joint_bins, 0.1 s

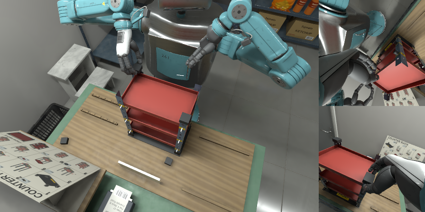R joints 124 41 -67 125 90 -89 99, 400 -66 1222, 2 41 -91, 100 -3 1, 43, tips 15 18 124, 24 76 126, 6 76 126. L joints 121 49 -49 127 -57 93 86, 341 132 1260, 79 -41 -46, 58 27 77, 16, tips 15 -31 125, 24 -62 125, 6 -62 125. Torso joints 276. Base. Camera 834 218 1785, -46 -20 -86, -39 92 -1

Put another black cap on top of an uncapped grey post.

130 129 130 124 132 126 124 114 128 128 128 128 128 128 128 128 128 128 128 128 128 128 128 128 44 128 128 128 128 128 128 128 128 128 128 128 128 128
